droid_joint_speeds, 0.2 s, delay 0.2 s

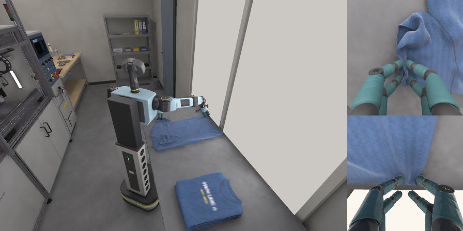R joints 79 40 -109 45 78 -56 -22, 625 -475 844, 23 -34 -91, 79 61 -3, 23, tips 18 -10 132, 19 29 131, -19 14 131, -19 -14 131. L joints 75 10 -103 91 -103 74 -74, 383 -35 837, -5 -2 -100, -92 -38 5, 0, tips 18 6 132, 19 -10 132, -19 -10 132, -19 6 132. Torso joints 731. Base. Camera -852 -682 1810, 77 31 -56, 38 -93 1

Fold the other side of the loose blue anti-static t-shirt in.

[0.00, 0.03, 0.00, 0.04, -0.01, 0.00, 0.01, 0.88, 0.000, 0.012, 0.000, 0.000, 0.000, 0.000, 0.000, -0.014, 0.000, 0.000, 0.014, 0.000, 0.00, 0.00, 0.00, 0.00, 0.00, 0.00, 0.00, 1.00, 0.000, 0.000, 0.000, 0.000, 0.000, 0.000, 0.000, 0.000, 0.000, 0.000, 0.000, 0.000, 0.000, 0.000, 0.000, 0.00]
